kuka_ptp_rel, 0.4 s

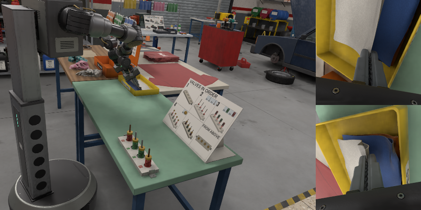R joints 80 -5 -123 69 -58 -31 -88, 618 -49 64, 51 -13 -85, -82 21 -53, 2. L joints 78 18 -119 75 -31 -24 38, 668 145 62, 51 -13 -85, -82 21 -53, 3. Torso joints 844. Base. Camera -495 -1384 697, 65 64 -41, 73 -67 11

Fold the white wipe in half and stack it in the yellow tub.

R: PTP_REL {A1 -0.95, A2 -0.30, A3 -0.23, A4 0.71, A5 -0.25, A6 -1.24, A7 1.13}
R: GRIP(0.0)
L: PTP_REL {A1 -0.87, A2 0.65, A3 -0.27, A4 1.26, A5 0.87, A6 -1.38, A7 -0.21}
L: GRIP(4.0)
